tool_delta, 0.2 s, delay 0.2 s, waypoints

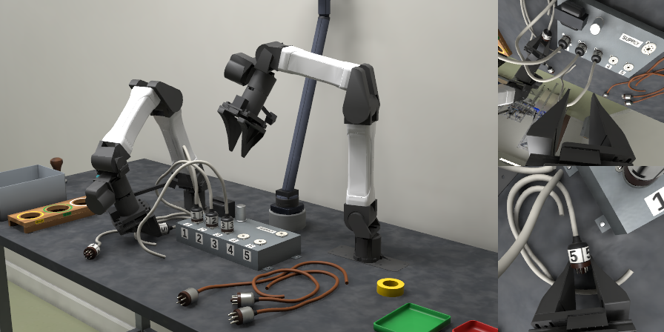R -256 676 1927, 28 93 23, 41 10 -91, 31. L -33 443 1853, -48 84 -25, 73 22 -65, 39. Camera 692, 0 25 97, 100 2 0

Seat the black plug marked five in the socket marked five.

R488502489498498500491 L500500500499500500500
